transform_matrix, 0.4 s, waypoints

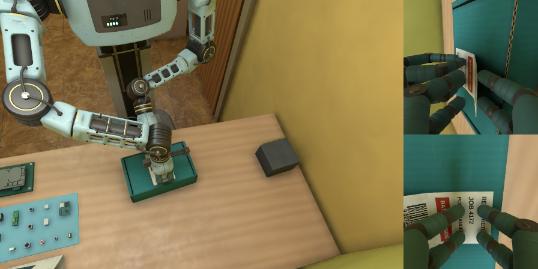R 471 -33 88, 3 0 -100, 100 -5 3, 14, tips 19 -14 131, 19 15 131, -19 15 130, -19 -15 131. L 389 -30 101, 86 -4 -50, -50 2 -87, 14, tips 19 15 131, 19 -15 131, -19 -14 131, -19 16 131. Base. Camera 791 -126 915, -43 29 -86, 40 91 11
right matrix: 0.046 0.998 0.032 0.471 0.999 -0.046 0.000 -0.033 0.002 0.032 -0.999 0.088; gripper: 0.014; thumb: 0.019 -0.014 0.131; index: 0.019 0.015 0.131; middle: -0.019 0.015 0.130; ring: -0.019 -0.015 0.131
left matrix: -0.050 -0.500 0.865 0.389 -0.999 0.024 -0.044 -0.030 0.002 -0.866 -0.501 0.101; gripper: 0.014; thumb: 0.019 0.015 0.131; index: 0.019 -0.015 0.131; middle: -0.019 -0.014 0.131; ring: -0.019 0.016 0.131
base: 0.000 0.000 0.000

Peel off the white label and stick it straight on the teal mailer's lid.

right matrix: 0.046 0.998 0.031 0.472 0.999 -0.046 0.000 -0.033 0.002 0.031 -1.000 0.087; thumb: 0.019 -0.015 0.131; middle: -0.019 0.015 0.132
left matrix: -0.048 -0.501 0.864 0.395 -0.999 0.023 -0.042 -0.030 0.001 -0.865 -0.501 0.100; gripper: 0.015; thumb: 0.019 0.016 0.132; index: 0.019 -0.016 0.131; middle: -0.019 -0.016 0.131
